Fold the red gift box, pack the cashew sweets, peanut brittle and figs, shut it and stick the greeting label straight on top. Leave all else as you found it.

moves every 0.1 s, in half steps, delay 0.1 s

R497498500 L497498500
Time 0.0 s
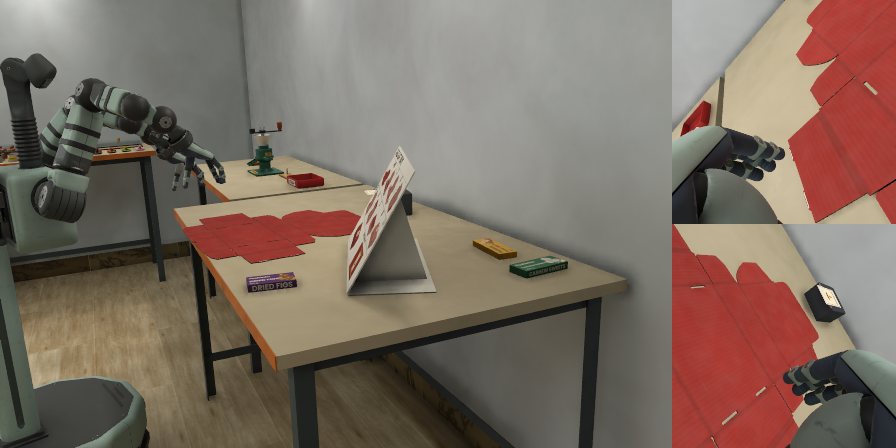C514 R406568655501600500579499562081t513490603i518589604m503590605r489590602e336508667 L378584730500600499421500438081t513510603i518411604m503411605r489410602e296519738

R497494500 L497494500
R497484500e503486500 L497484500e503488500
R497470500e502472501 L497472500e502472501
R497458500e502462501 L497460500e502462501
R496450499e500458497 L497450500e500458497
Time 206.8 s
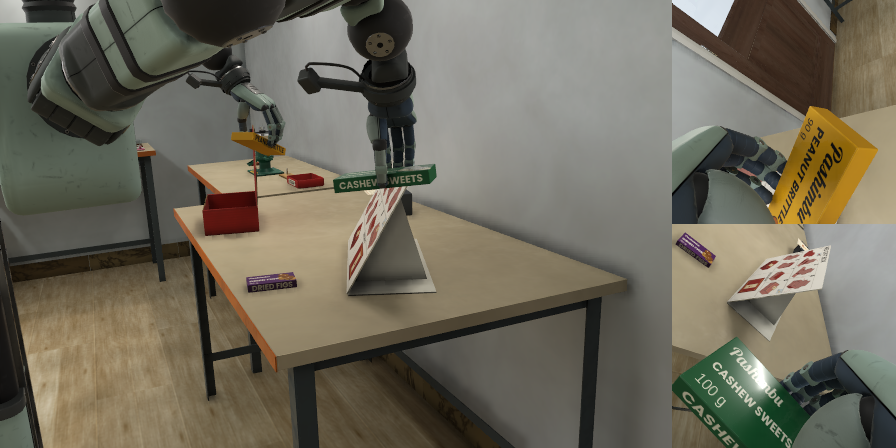C514 R514533446500600500525500597053t513509605i517576607m504572606r489572603e478483363 L459531559500600500409499541045t512490604i517432605m503432605r489436602e370480584

B500549499
B500552498
B501555498
B501558498
Lt501486498i500507499 B501560499
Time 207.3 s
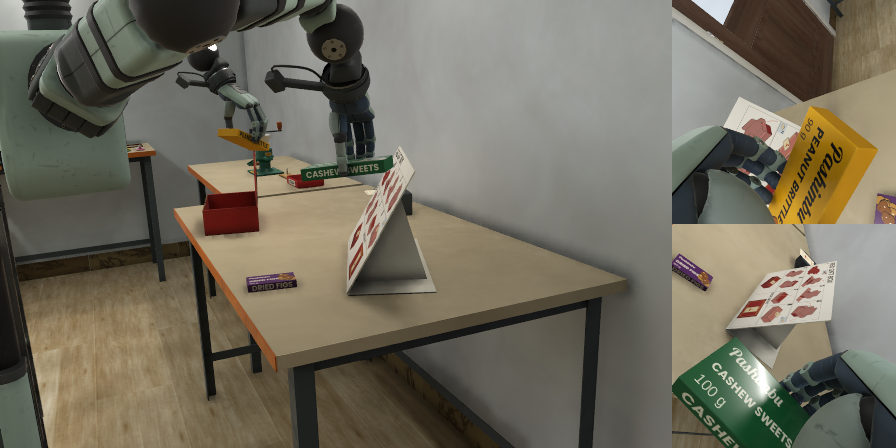C514 R502533471500600500525500597053t513509605i517576607m504572605r489572603e466483388 L447531584500600500409500541045t512490604i517432605m503432605r489436602e359480609

B501562498
B501564498
B501566498
B501567498
B500568498
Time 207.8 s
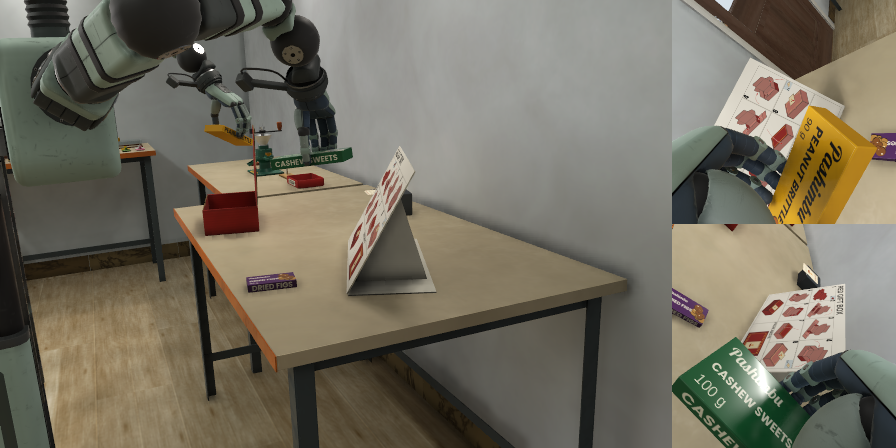C514 R486533505500600499526501597053t513509605i517576607m504572605r489572603e448483426 L432531619500600500409500542045t513489604i517432605m503432605r489436602e343480647

B500568498
B501568498
B501569498
B501568498
B501568498
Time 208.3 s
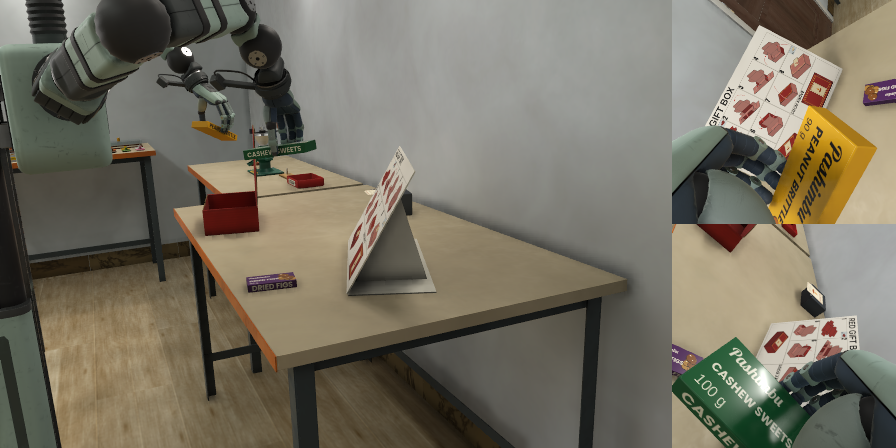C514 R471533536500600499527501596053t513509605i517576607m504572605r489572603e435483453 L419531650500600500409500543045t513489604i517432605m503432605r489436602e331480675

B501567498
B501565498
B501563498
B501562498
B501560498
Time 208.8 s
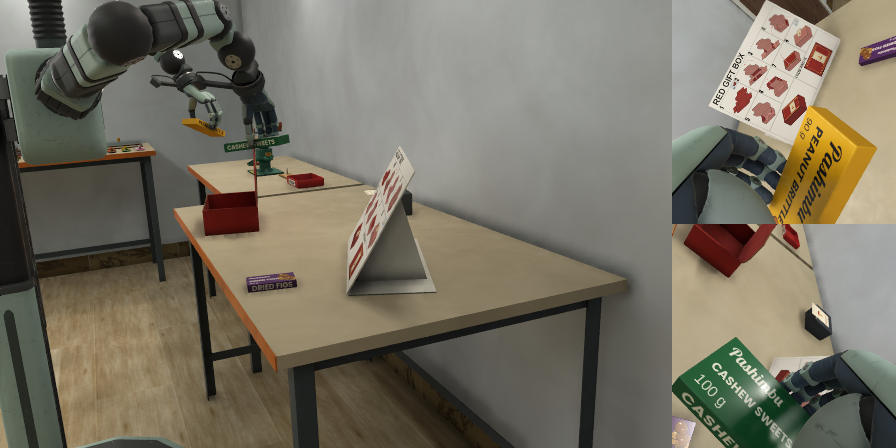C514 R457533568500600499527501596053t513509605i517576607m504572605r489572603e419483485 L405531683500600500410500543045t513489604i517432605m503432605r489436602e317480709

B501558498
B500555499
B500552499
B501549498
B501546498
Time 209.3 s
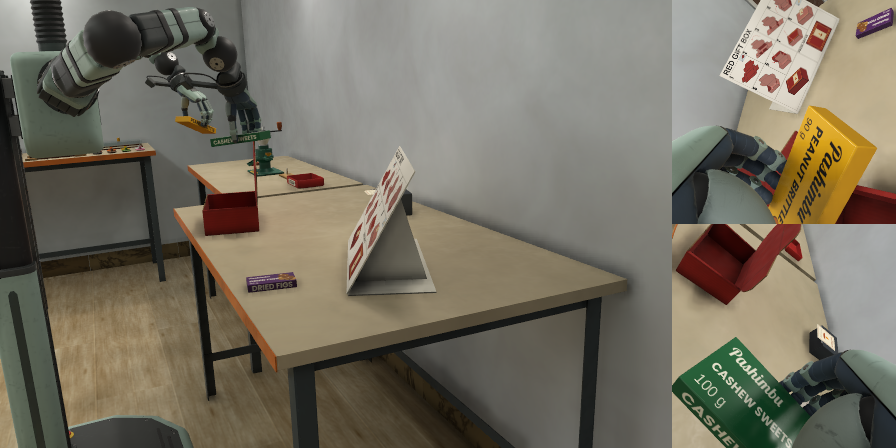C514 R444533597500600499528501596053t513509605i517576607m504572605r489572603e406483514 L393532711500600500410500544045t513489604i517432605m503432605r489436602e306480737

Rt500511499m500490498 B500543499
B500539499
B501535499
B501530499
B500527499
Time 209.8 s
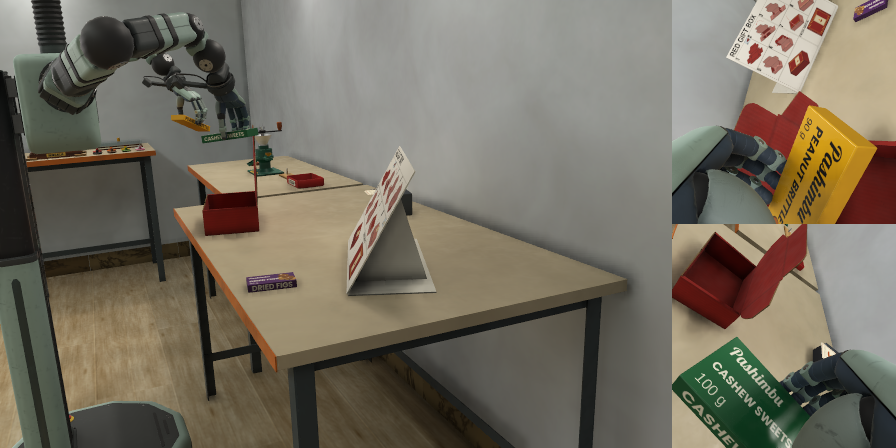C514 R435532617500600499528501596053t513508605i517576607m503571605r489572603e397483534 L385532732500600500410500544045t513489604i517432605m503432605r489436602e298480758

B500522499
B500518500
B500513500
B500509500
B500505500
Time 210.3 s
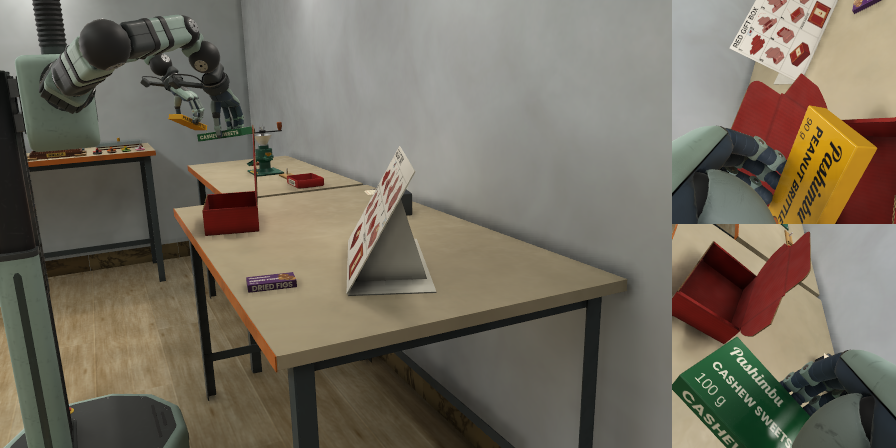C514 R430532627500600499529501596053t513509605i517576607m503571605r489572603e392483545 L380532742500600500410500544045t513490604i517432605m503432605r489436602e293480769

hold
hold
hold
hold
hold
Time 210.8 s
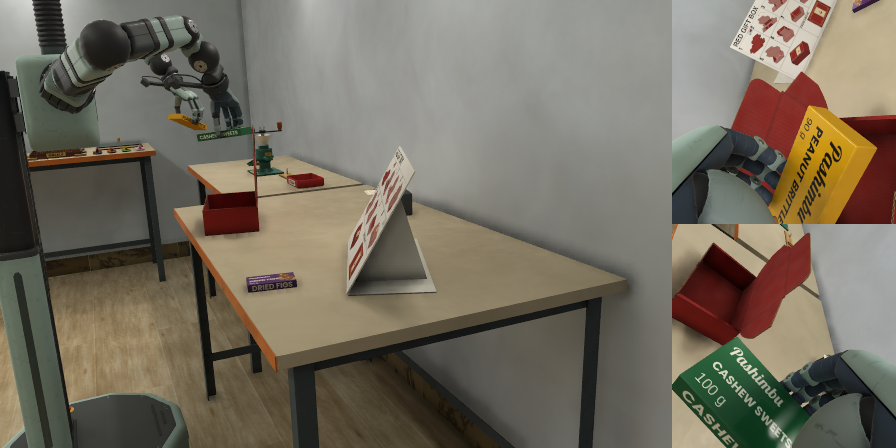C514 R430533628500600499529501596053t513509605i517576607m503571605r489572603e392483546 L380531743500600500410500544045t513489604i517432605m503432605r489436602e293480770

hold
R497502500 L497502500
R498512499t498511499e502512501 L498512499e503512500
R498526499e502528501 L497526498e503528500
R498540499e502538501 L498540499e503538500
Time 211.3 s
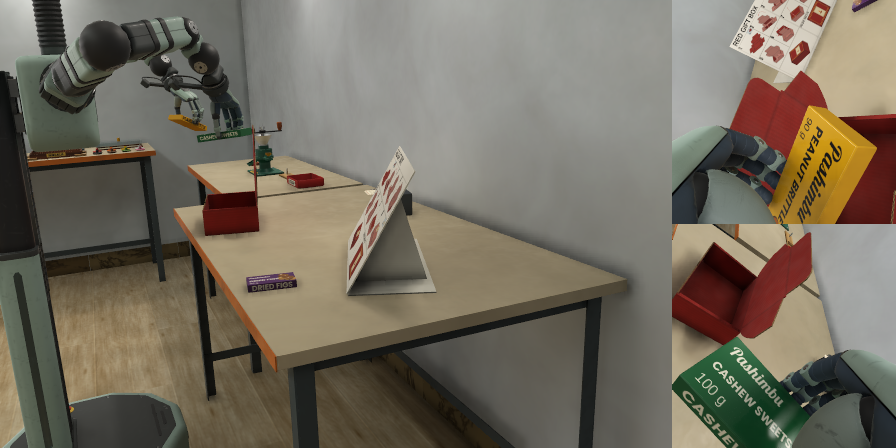C514 R430534628500600499529501596053t513509605i517576607m503571605r489572603e392484546 L380533743500600500410500544045t513489604i517432605m503432605r489436602e293481770

R498548499e502542501 L498548499e502542501
R498548499e502544501 L497548500i501507500m501505499r499501500e502542501
R496540499e502540501 L497540500e502540501
R496534499e502536501 L498534499e503536500
R498534499e502534501 L497534498e503534500
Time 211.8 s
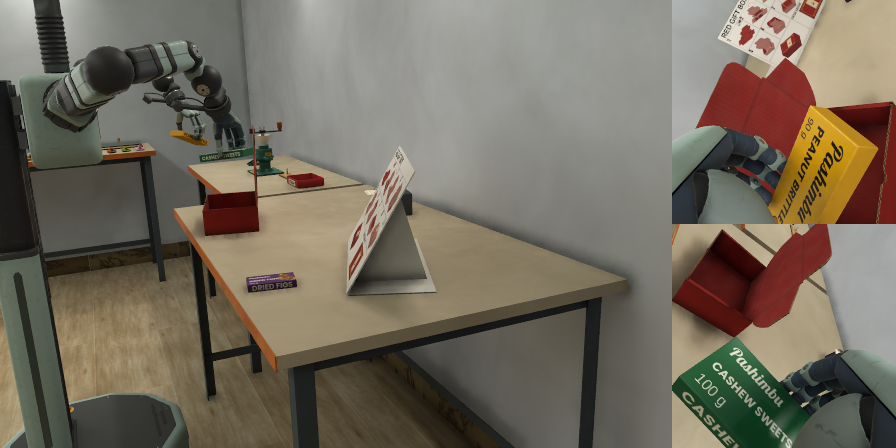C514 R430548628500600499529501596053t513508605i517576607m503571605r489572603e392498546 L380546743500600500410500544045t513489604i518432606m504432605r489436602e293494771

R498532499e502534501 L497534498e501534498
R498536499e502536501 L497536500e501536498
R497536500e502538501 L497536500e503538500
R497536500e502538501 L498536499e503538500
R498538499e502538501 L498536499e503538500
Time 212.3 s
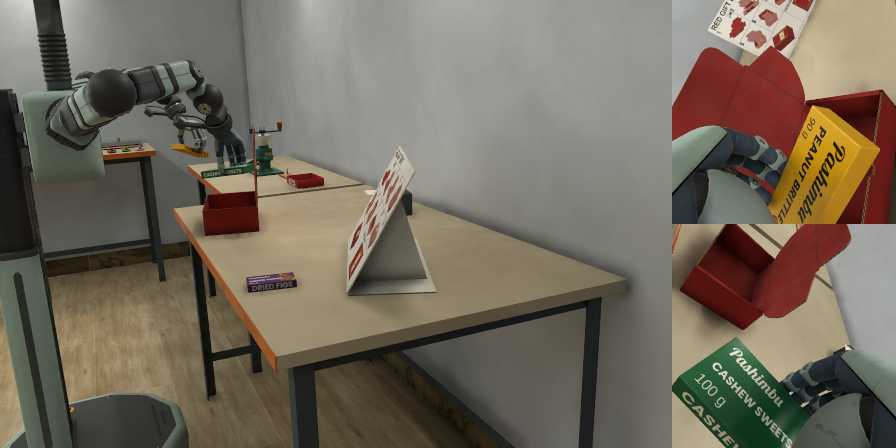C514 R430557628500600499529501596053t513508605i517576607m503571605r489572603e392506546 L380556743500600500410500544045t513489604i518432606m504432605r489436602e293503770

R498536499e502538501 L497536500e503538500
R497528498e500534503 L497528500e501534498
R496514499e500524503 L498514499e501522498
hold
R498498499
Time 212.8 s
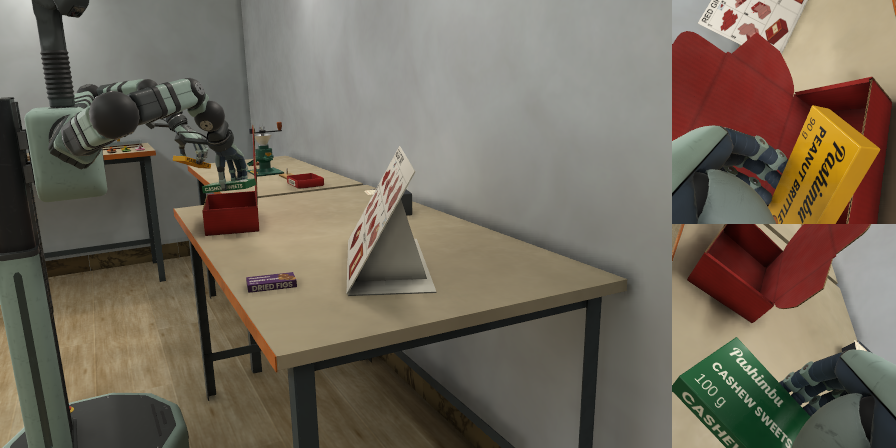C514 R430565628500600499529501596053t513508605i517576607m503571605r489572603e392516546 L380564743500600500410500544045t513489604i518432606m504432605r489436602e293512770

hold
hold
hold
R484506538500496500500 L491502518500516500500
R471510580500490500500 L487506538500532500500
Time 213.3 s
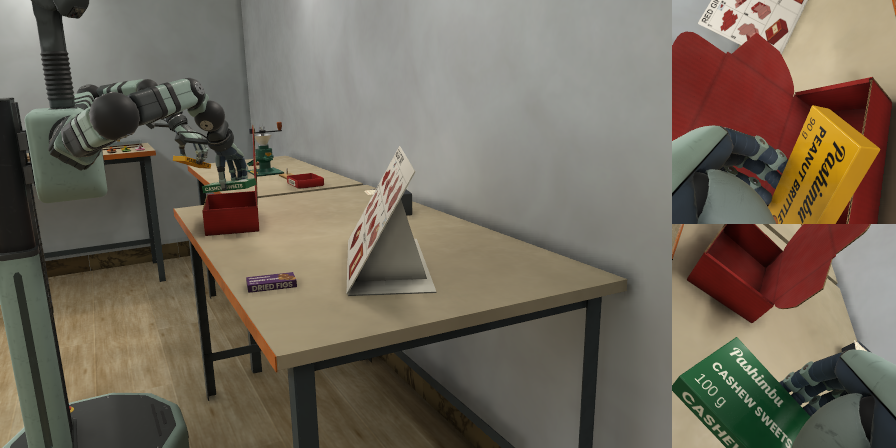C514 R430565629500600500529500596053t513508605i517576607m503571605r489572603e392516546 L380564743500600500411500546045t513489604i518432606m504432605r489436602e293512770

R466512599500488500500 L484508548498538499500
R469512599500488500500 L484506548500538500500
R472512596501488498500 L486504547500538500500
R474512593503488500500 L486504542500536500500
R474514593502488501500 L485504541500536500500
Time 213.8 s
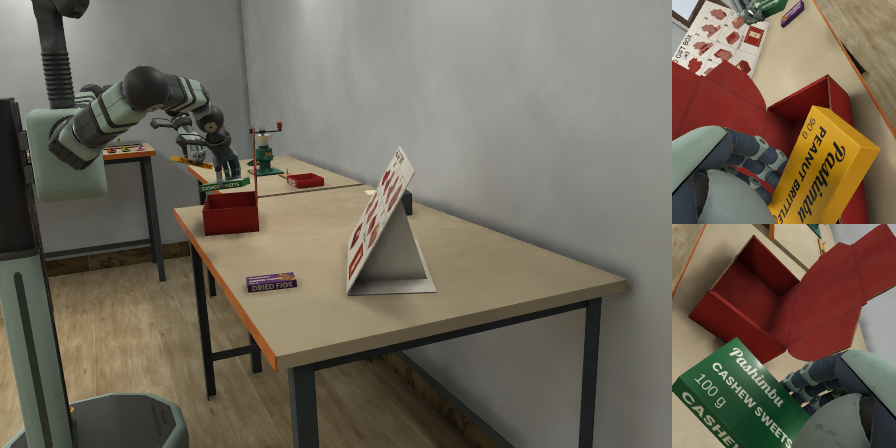C514 R422569655500600499517501598053t513508605i517576607m503571605r489572603e403504563 L376566756500600500432500574045t513489604i518432606m504432605r488436602e294512770

R476514594502488501500e539488596 L486504539500536500500
R479514596503490500500e533496597 L491502526500522500500
R480514597501490498500e528500600
R482514596501488498500
R483514594503488500500
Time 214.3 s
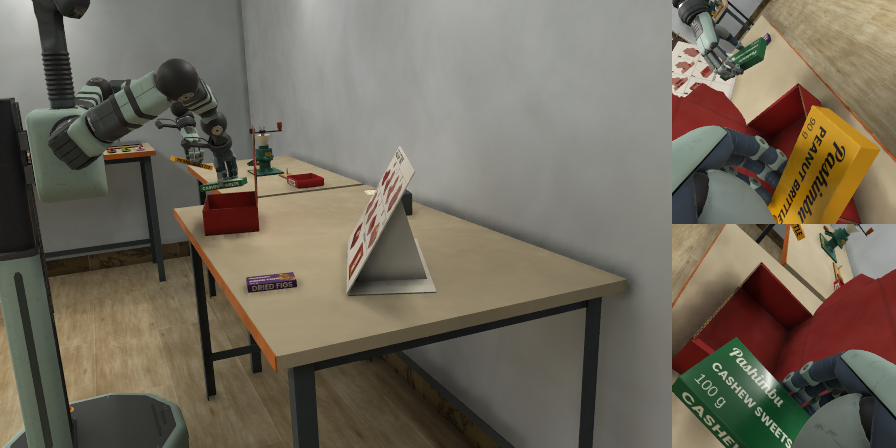C514 R416574682500600499507501600053t513508605i517576607m503571605r489572603e412500590 L374567764500600499448501586045t513489604i518432606m504432605r488436602e300507769

R484516595502488501500
R486516594500488500500 L500496497
R488518593501488498500
R490520594503490500500
R491524593502490501500 L498498496
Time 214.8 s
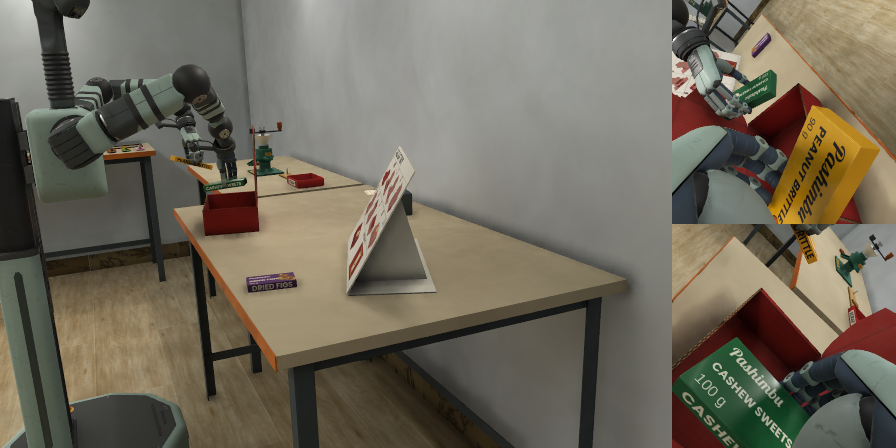C514 R412580712500600500494500600053t513508605i517576607m503571605r489572603e413505622 L374567764500600500448500586045t513489604i518432606m504432605r488436602e300507769

R493528590500488500500e481546593
R495538584501488498500 Lt501486498i499507499m499505499r501501500
R497544572503490500500
R499528542
R500508510501498498500
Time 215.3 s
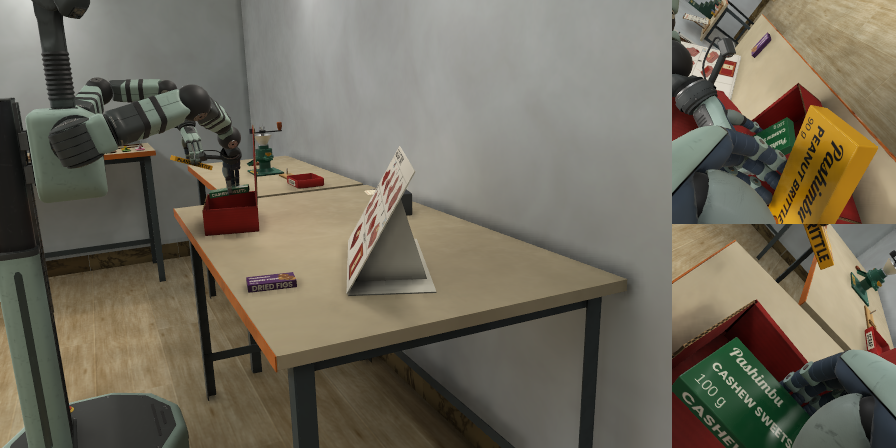C514 R411589733499600500485500599053t513508605i517576607m503571605r489572603e408515641 L374567764500600500448500586045t513489604i518432605m503432605r489436602e300507769

hold
hold
hold
hold
hold
